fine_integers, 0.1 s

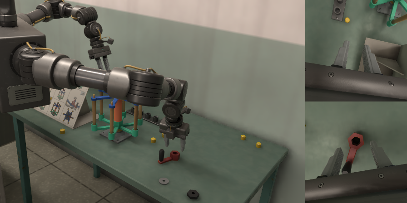R 550 -424 69, 23 13 -97, 49 -87 0, 57. L 510 130 228, 13 -39 -91, -95 -30 0, 29. Base. Camera -204 -1303 766, 53 75 -40, 83 -56 6
54999,-42381,6884,-29487,-7753,-3935,5735,51030,13050,22759,23050,-16881,4926,2854,0,0,0

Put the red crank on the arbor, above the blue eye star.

55552,-41990,4067,-29532,-7636,-3929,5735,51075,13059,22734,23051,-16880,4919,2854,13,0,1
